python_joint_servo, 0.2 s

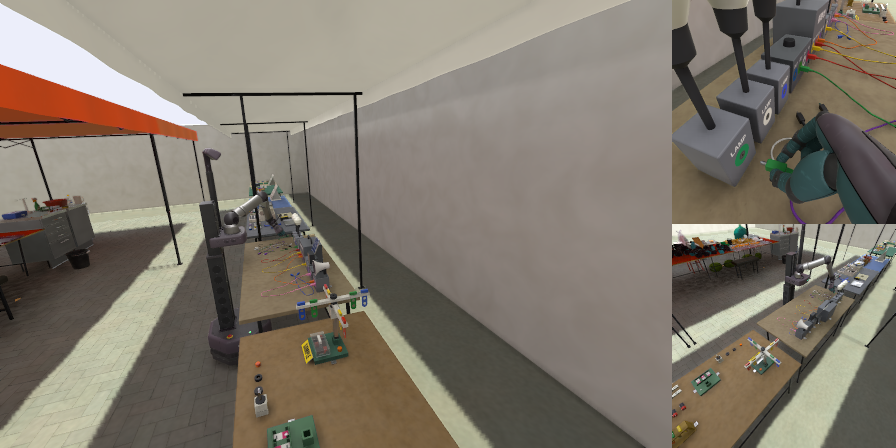R joints -37 69 27 77 104 -80 15, 509 325 71, 56 3 -83, 5 -100 0, 1, tips 16 36 124, 16 59 125, 7 45 62, -10 43 56, -22 42 50. Torso joints 752. Base. Camera 226 -2296 882, 28 92 -27, 95 -30 -5
arm.servo_j([-0.642, 1.209, 0.476, 1.344, 1.822, -1.399, 0.270])
arm.gripper.move(0.001)
arm.move_thumb(0.016, 0.036, 0.124)
arm.move_index(0.016, 0.059, 0.125)
arm.move_middle(0.007, 0.045, 0.062)
arm.move_ring(-0.010, 0.043, 0.056)
arm.move_little(-0.022, 0.042, 0.050)
torso.move(0.752)
base.move(0.000, 0.000, 0.000)

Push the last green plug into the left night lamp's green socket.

arm.servo_j([-0.626, 1.261, 0.462, 1.264, 1.827, -1.400, 0.246])
arm.gripper.move(0.000)
arm.move_thumb(0.018, 0.047, 0.120)
arm.move_index(0.017, 0.047, 0.121)
arm.move_middle(0.007, 0.045, 0.063)
arm.move_ring(-0.010, 0.043, 0.055)
